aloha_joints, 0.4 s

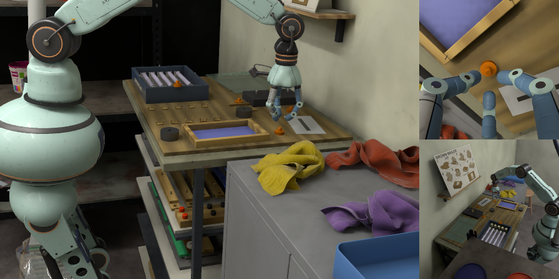R joints 19 47 69 2 59 -43, 590 -202 70, 0 0 -100, 92 39 0, 25, tips 0 -20 147, 18 10 146, -17 10 147. Torso joints 315. Base. Camera -3 -1356 495, 29 88 -37, 95 -30 3
[0.330, 0.824, 1.211, 0.036, 1.031, -0.751, 0.17, 0.000, -0.020, 0.147, 0.018, 0.010, 0.146, -0.017, 0.010, 0.147, 0.315, 0.000, 0.000, 0.000]

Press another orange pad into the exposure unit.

[0.324, 0.865, 1.223, 0.022, 0.977, -0.739, 0.18, 0.000, -0.021, 0.147, 0.017, 0.010, 0.146, -0.018, 0.010, 0.146, 0.315, 0.000, 0.000, 0.000]
